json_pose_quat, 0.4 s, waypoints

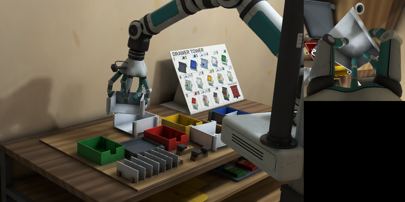R 655 320 967, 7 12 -99, 87 -49 0, 52, tips 0 -37 146, 61 -17 147, 19 27 147, -19 26 147, -61 -17 147. Base. Camera -932 890 1447, 89 -37 -28, -37 -93 5
{"arm": {"position": [0.655, 0.320, 0.967], "rotation": [0.034, -0.861, -0.504, -0.063], "gripper": 0.052, "thumb": [0.000, -0.037, 0.146], "index": [0.061, -0.017, 0.147], "middle": [0.019, 0.027, 0.147], "ring": [-0.019, 0.026, 0.147], "little": [-0.061, -0.017, 0.147]}, "base": [0.000, 0.000, 0.000]}

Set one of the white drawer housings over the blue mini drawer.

{"arm": {"position": [0.650, 0.225, 0.967], "rotation": [0.040, -0.803, -0.591, -0.057], "index": [0.044, -0.015, 0.146], "middle": [0.020, 0.027, 0.146], "ring": [-0.019, 0.027, 0.147], "little": [-0.043, -0.015, 0.146]}, "base": [0.000, 0.001, 0.000]}
